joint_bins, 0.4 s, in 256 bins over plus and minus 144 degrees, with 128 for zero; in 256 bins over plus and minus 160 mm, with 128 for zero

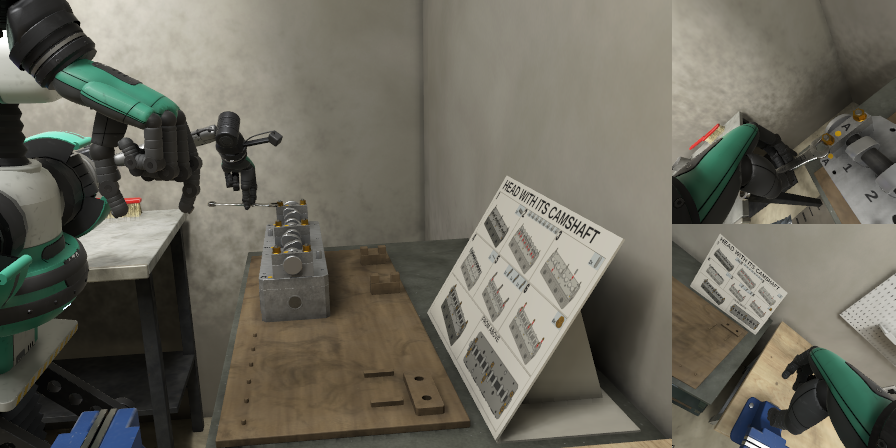R joints 117 88 -52 120 -81 106 -147, 347 -347 1215, 0 0 -100, 100 1 0, 30, tips 15 16 125, 15 78 126, 6 44 74, -10 40 66, -22 39 59. L joints 119 103 -97 119 51 -108 91, 355 564 1006, 0 4 -100, -7 -100 -4, 8, tips 14 -35 124, 23 -58 124, 5 -58 125, -10 -43 56, -22 -42 51. Torso joints 222. Base. Camera 492 -945 1341, 5 97 -26, 100 -6 -5

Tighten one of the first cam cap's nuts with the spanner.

128 128 128 128 128 128 128 81 128 128 128 128 128 128 128 128 128 128 128 128 128 128 128 128 128 128 128 128 127 129 1 128 129 128 127 129 128 128 128 128 128 128 128 128 128 128 128 128 128 128
